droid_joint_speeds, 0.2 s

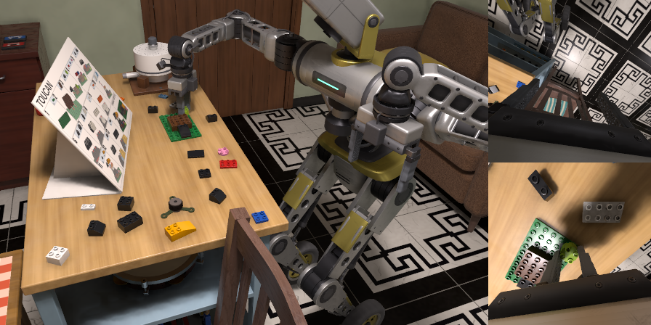R joints 90 97 -90 120 -90 90 -102, 307 -428 846, 0 0 -100, -82 -58 0, 31. L joints 154 76 -117 127 -56 109 -126, 270 300 1027, 0 0 -100, 0 100 0, 110. Torso joints 300. Base. Camera 877 692 1509, -48 -66 -57, -82 58 2

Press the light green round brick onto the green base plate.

[0.00, 0.02, 0.00, 0.01, 0.00, -0.01, 0.00, 0.62, 0.00, 0.01, 0.00, 0.00, 0.00, 0.00, 0.00, 0.00, 0.001, 0.000, 0.000, 0.00]
